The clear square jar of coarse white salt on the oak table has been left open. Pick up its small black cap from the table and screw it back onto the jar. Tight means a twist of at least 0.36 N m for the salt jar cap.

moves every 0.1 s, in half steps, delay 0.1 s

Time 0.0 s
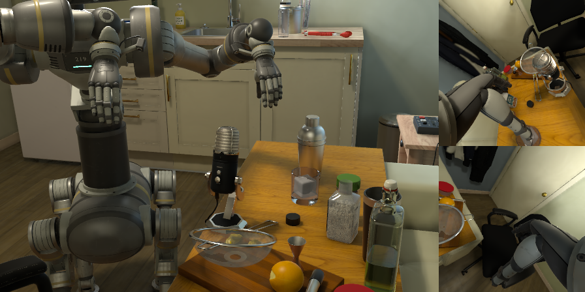C520 R444567488500600500514500401081t513490603i518589604m503590605r489590602l476588586e365521485 L530582566500600500486500599080t513510603i518411604m503411605r489410602l476412586e491570649

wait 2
Li501500500r500509501l500502501
Lm501500500r500536496l502520506
Li502500500m502500500r502553473l505545497
Lr502543457l506551473
Lr502519463l503531461
Ll501509471
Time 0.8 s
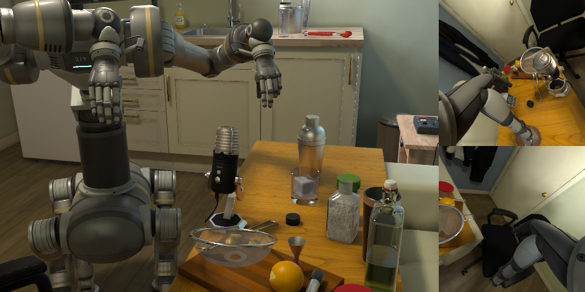C520 R444567488500600500514500401081t513490603i518589604m503590605r489590602l476588586e365521485 L530582566500600500486500599080t513510603i520411604m505411605r491464577l481458582e491570649

Ll500500487
Li500501501r500499496l501500495
L501506496t500497501i500506501m500504500
L507518489t500493501i500509501m500507500
L514536480t500490501i500509500m500510500r500500499
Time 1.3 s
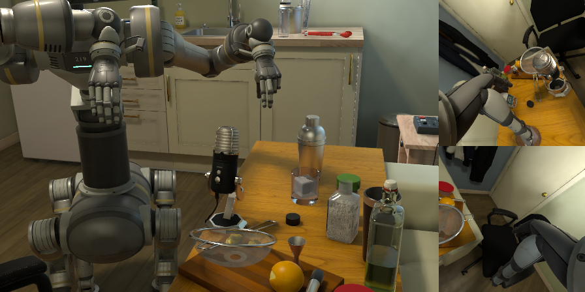C520 R444567488500600500514500401081t513490603i518589604m503590605r489590602l476588586e365521485 L530582566500600500486500599080t513510603i520414605m505411605r491466557l482468550e491571649

L520556469t500496501i500502500m500501500
L525572460t500484501i500502500m500507500r500500498l500500499
L529580456t500499500i500500499m500502500r500500499l500499500
L528582454t500500499i500501499m500505500
L528584452t500503500i500499500r500500501l500500501
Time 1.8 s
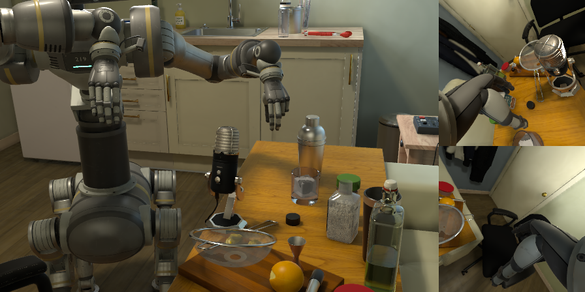C520 R444567488500600500514500401081t513490603i518589604m503590605r489590602l476588586e365521485 L536598557500600500486500599060t513495606i520423606m505422605r492466555l482467550e496575644

L528584454t501479499i500510501m500512499r500500499l500500499
L529586456t500500499i500502500m500501500r500500501l500501500
L527586458t500495500i500503500m500503500r500500499
L525588460t499510499i500496499m500494500r500500501l500500501
L521586463
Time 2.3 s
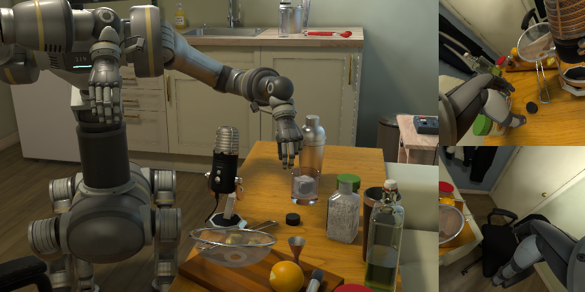C520 R444567488500600500514500401081t513490603i518589604m503590605r489590602l476588586e365521485 L543622545500600501486499599053t513492605i520426606m505427605r492466555l482468550e503582635

L518584469
L515574476m500499500
L512560482
L507542489
L503528494
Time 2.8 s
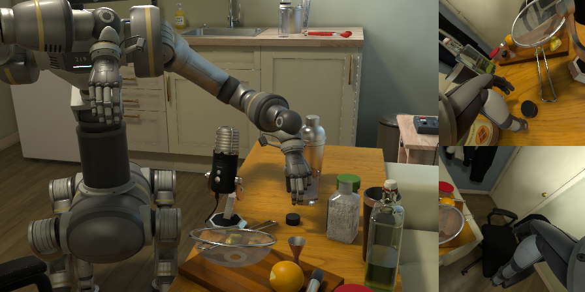C520 R444567488500600500514500401081t513490603i518589604m503590605r489590602l476588586e365521485 L548643537500600500486500599061t512498604i520424605m505423605r492466556l482467551e507589625

L503516496
hold
hold
hold
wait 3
L500506500t500497500i500503500m500502500
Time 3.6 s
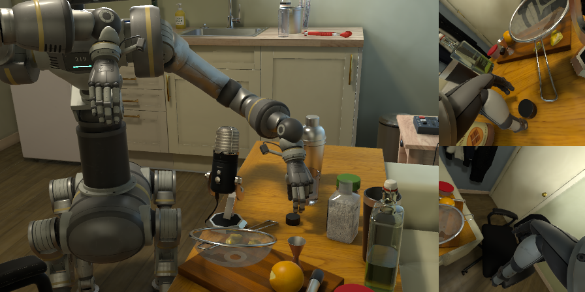C520 R444567488500600500514500401081t513490603i518589604m503590605r489590602l476588586e365521485 L549647536500600500486500599061t512498604i520424605m505423605r492466556l482467551e507590624

L498516500t500494500i500506500m500505500
L498528498m500505500
L500536498t500495500i500505500m500505500
L500538500t500495500i500505500m500505500
L498534500t500495500i500505500m500505500
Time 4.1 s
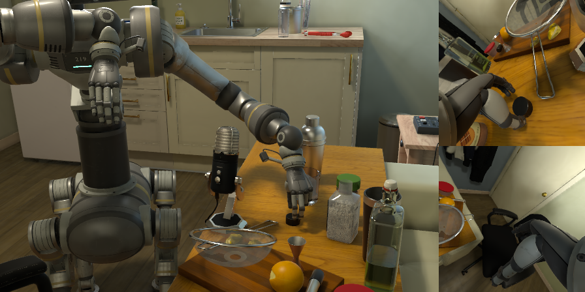C520 R444567488500600500514500401081t513490603i518589604m503590605r489590602l476588586e365521485 L548653535500600500486500599050t512492604i520430605m505429605r492466556l482467551e506592622

L500524500t500496500i500505500m500505500
L500514500t500496500i500505500m500505500
L500508500t500496500i500505500m500505500
Lt500496500i500505500m500505500
Lt500501500i500499500m500505500
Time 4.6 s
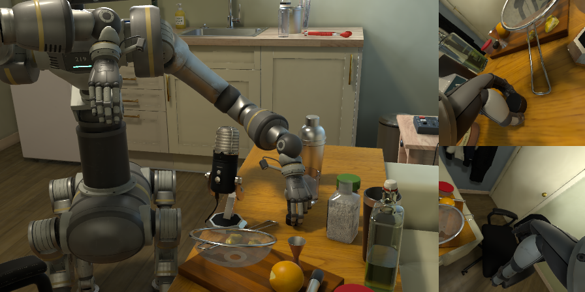C520 R444567488500600500514500401081t513490603i518589604m503590605r489590602l476588586e365521485 L548659536500600500486500599035t512486604i520438605m505437605r492466556l482467551e505594621

Li500499500m500505500
Lt501487498i499506499m500505499r500500499l501500499
Lt502473493i499513497m500509496r500500497l501500498
Lt502476495i499511498m500508497
Lt502477494i499511497m500510496l501500498
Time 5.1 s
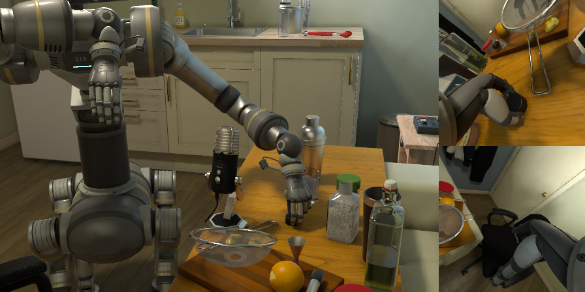C520 R444567488500600500514500401081t513490603i518589604m503590605r489590602l476588586e365521485 L548659536500600500486500599032t512484604i520439605m505440605r492466554l482467549e505594621

Lt502476493i499513497r500500498l501500498
Lt502475493m499511496r500500498
L500498498t502474492r500500498l500500498
L502488498500492500500t503473492i498514497m500512496r500500498l500500498
L504476498500484502500i498514496r500500498l500500498
L506458499502472504500t503472491i498515496m500513495r500500498l500500498
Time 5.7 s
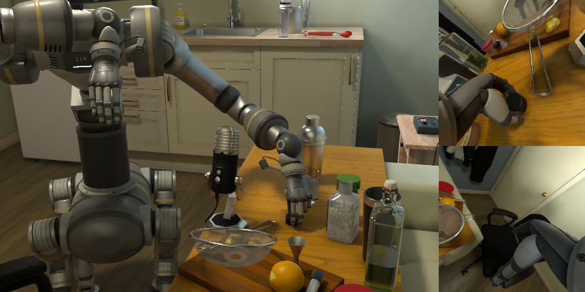C520 R444567488500600500514500401081t513490603i518589604m503590605r489590602l476588586e365521485 L548658535500600500483500599031t512483604i520439605m505440605r492466551l482467546e505594621

L506440497505462505500r500499498e489506505
L507428495505454505500t503471490l500499499
L507424495505448505500t503470490i498515496r500499499
L509422495505446505500i498516496m499514495r500499499l500499499
L511422495505448507500t503469489l500499499
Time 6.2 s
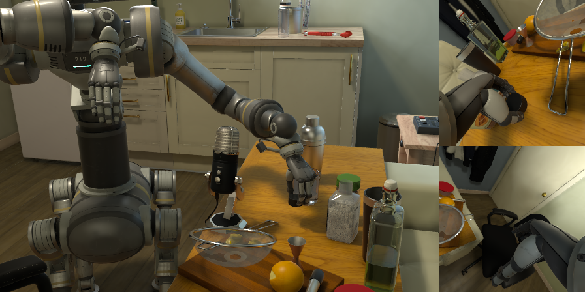C520 R444567488500600500514500401081t513490603i518589604m503590605r489590602l476588586e365521485 L550641534495600503449495586031t512483604i520439605m505440605r492466548l482466544e503596622

L517422490503448508500i498517495
L524426485505448507500t504468488m500515494r499499499
L535438477505448507500i498518495
L549450472505448507500t504467488
L558466466505448505500
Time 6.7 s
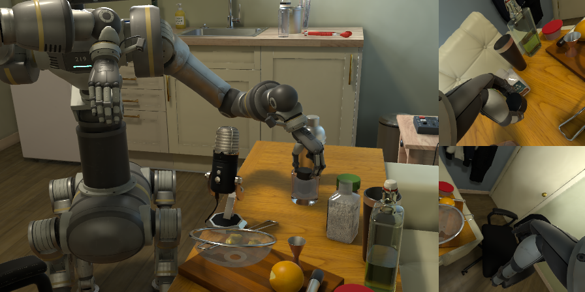C520 R444567488500600500514500401081t513490603i518589604m503590605r489590602l476588586e365521485 L556621531487599502414488550031t513483604i520439605m505440605r491464547l482465543e510596611

L564480464505448505500
L566494463505450505500
L562502464505454505500
L553504469505462505500
L541502477502470504500
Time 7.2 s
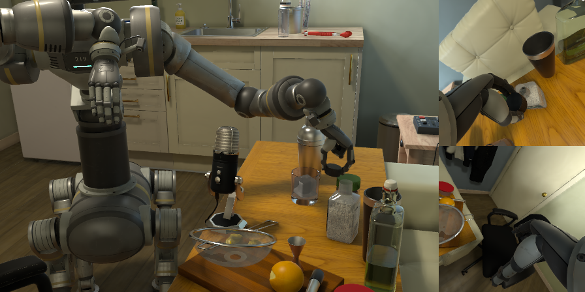C520 R444567488500600500514500401081t513490603i518589604m503590605r489590602l476588586e365521485 L572617521481598499402481504031t513483604i520439605m505440605r491464547l482465543e522590591

L526502485500478502500
L517502492500486500500
L509500495
hold
L500500500
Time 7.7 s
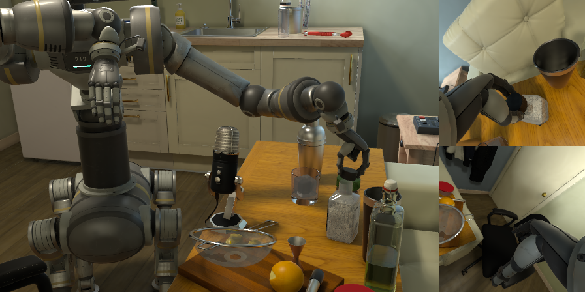C520 R444567488500600500514500401081t513490603i518589604m503590605r489590602l476588586e365521485 L580617517479598497403479486031t513483604i520439605m505440605r491464547l482465543e525587582

hold
hold
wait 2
L501508504
L501514506
L501514504
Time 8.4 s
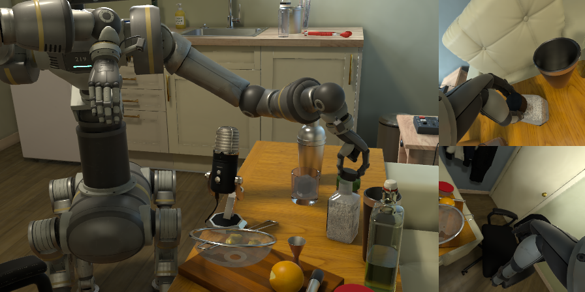C520 R444567488500600500514500401081t513490603i518589604m503590605r489590602l476588586e365521485 L580618517479598497403479486031t513483604i520439605m505440605r491464547l482465543e525587582

L498510502
L494506501
L492502499
L492502499
L494502499502500498500
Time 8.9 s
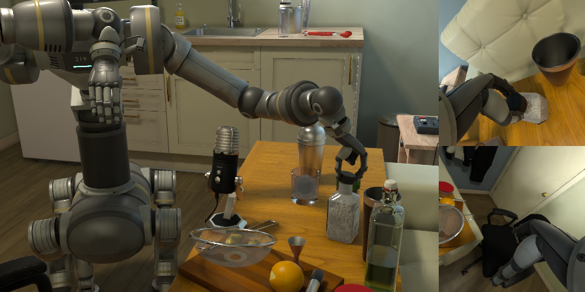C520 R444567488500600500514500401081t513490603i518589604m503590605r489590602l476588586e365521485 L579620518480598497403479486031t513483604i520439605m505440605r491464547l482465543e524588583

L494502499503500490500
L492504499503500479500
L492506499503500473500
L494506499503500475500
L498510498502500486500
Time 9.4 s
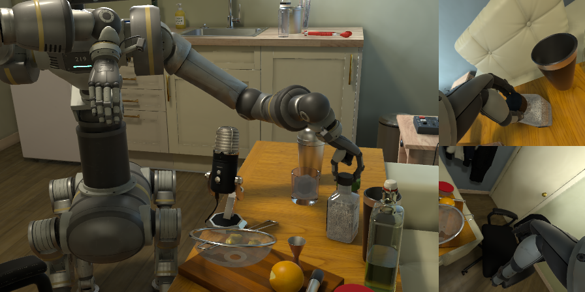C520 R444567488500600500514500401081t513490603i518589604m503590605r489590602l476588586e365521485 L577621518496600499401495486031t513483604i520439605m505440605r491464547l482465543e523590586

L502512500
L504512501
L502510502
L500506500
Lt502467487i498518494
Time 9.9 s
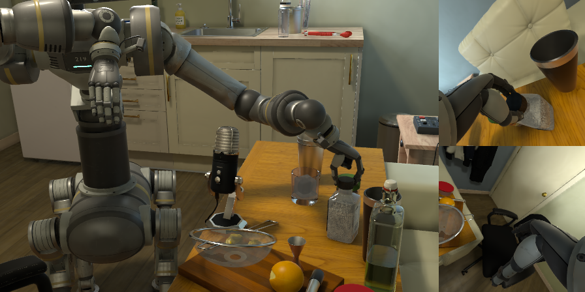C520 R444567488500600500514500401081t513490603i518589604m503590605r489590602l476588586e365521485 L578624518499600500401499486031t513483604i520439605m505440605r491464547l482465543e522591587

L500500500
hold
L502500500500504500500
L502504500500526500500
L502508498500552500500t506467487i498517495
